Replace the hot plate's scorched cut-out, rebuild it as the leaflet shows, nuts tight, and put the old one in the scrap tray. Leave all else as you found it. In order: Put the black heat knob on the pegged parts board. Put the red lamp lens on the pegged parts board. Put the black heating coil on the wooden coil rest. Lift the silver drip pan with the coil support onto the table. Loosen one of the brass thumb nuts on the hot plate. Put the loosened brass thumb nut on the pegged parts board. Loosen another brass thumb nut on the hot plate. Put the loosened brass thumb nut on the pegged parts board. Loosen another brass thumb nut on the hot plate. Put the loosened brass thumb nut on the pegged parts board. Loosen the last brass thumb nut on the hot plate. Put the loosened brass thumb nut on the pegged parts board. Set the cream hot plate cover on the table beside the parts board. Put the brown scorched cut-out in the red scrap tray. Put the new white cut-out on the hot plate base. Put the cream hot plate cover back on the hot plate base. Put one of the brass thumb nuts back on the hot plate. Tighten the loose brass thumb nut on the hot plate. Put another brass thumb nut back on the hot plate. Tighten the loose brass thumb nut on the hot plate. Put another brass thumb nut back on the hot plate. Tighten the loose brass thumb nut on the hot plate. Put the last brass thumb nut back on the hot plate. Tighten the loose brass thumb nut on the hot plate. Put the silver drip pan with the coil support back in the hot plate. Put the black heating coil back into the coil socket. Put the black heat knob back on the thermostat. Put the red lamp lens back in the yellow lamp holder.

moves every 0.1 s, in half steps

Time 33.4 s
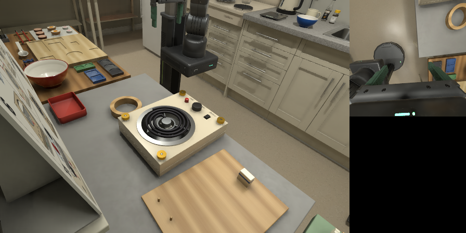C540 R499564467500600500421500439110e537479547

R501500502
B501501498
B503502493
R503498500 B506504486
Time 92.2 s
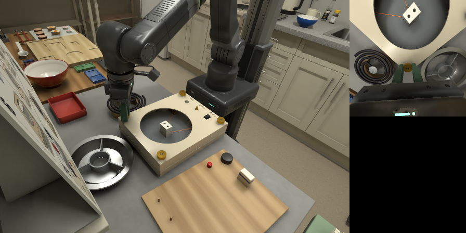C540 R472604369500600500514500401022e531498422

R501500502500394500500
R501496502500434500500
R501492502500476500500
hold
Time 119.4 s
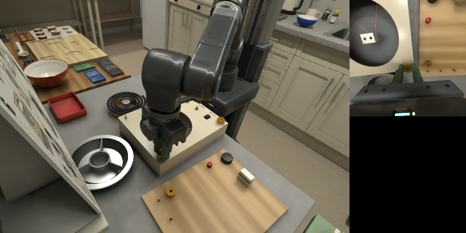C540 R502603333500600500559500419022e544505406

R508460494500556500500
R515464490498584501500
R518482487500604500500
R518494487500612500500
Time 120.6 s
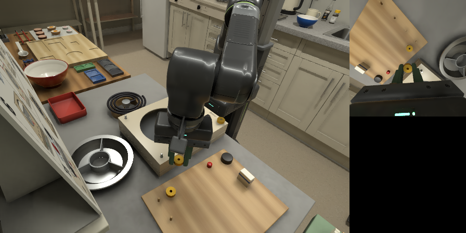C540 R512598324500600501400500508022e549507402

R518516487497612500500
R515536490497598500500
R513558494500578500500
R508576497500544500500
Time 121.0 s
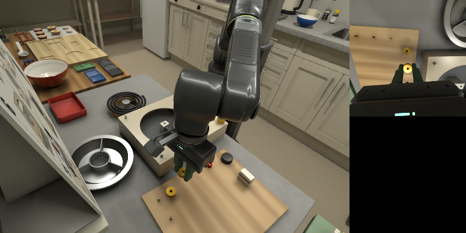C540 R516608321500600500434500575022e550510399

R503578500
R500552503
R500522503500500500514
R500502503500502500509
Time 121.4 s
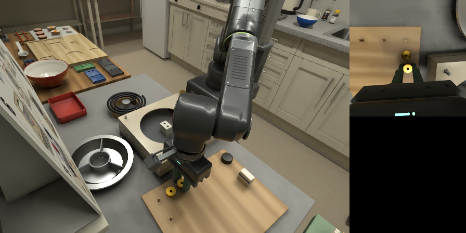C540 R516618321500600500436500577022e550514395

hold
hold
hold
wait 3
R501462502
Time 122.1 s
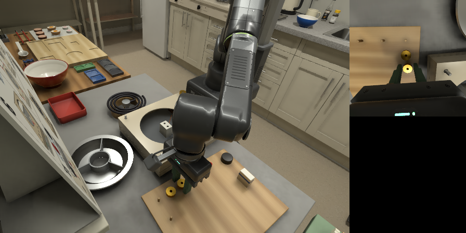C540 R515618321500600500436500577031e550514395

R501426502
R501408504
R505416511500508500500
R520430535500536500500
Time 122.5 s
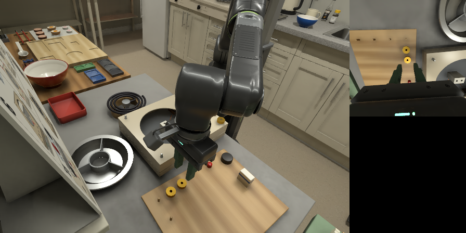C540 R516602322500600500438500578031e551508401

R536450561500566500500
R548472578500586500500
R553490588500594500500
R554498589500598500500
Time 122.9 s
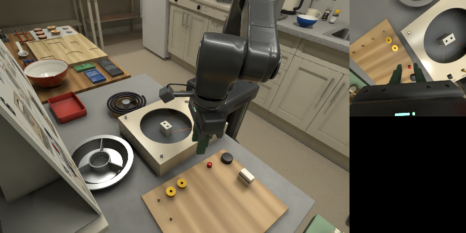C540 R524595334500600500483500598031e557496415

R554498589500600500500
R555498588502600499500
R555498591502600499500
R554498589500600500500
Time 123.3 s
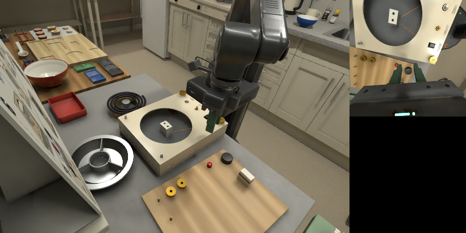C540 R536595353500600500554500584031e563487430

R551500586500596500500
R541518569500576500500
R528534546500552500500
R513526522502528499500
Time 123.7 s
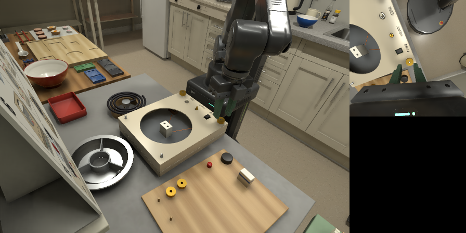C540 R546599370499600500594501534031e566483441

R503508508
hold
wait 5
R498500501
hold
